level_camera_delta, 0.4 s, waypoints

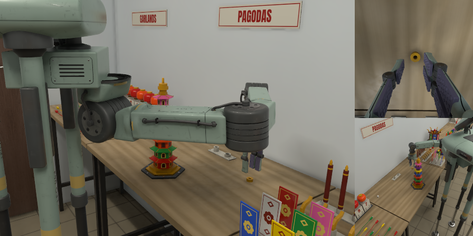R 248 449 1021, -1 100 0, 83 1 56, 35. Base. Camera 507, 0 27 96, 100 -1 0

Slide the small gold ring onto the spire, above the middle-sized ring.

R503537502500500499500 B500500500
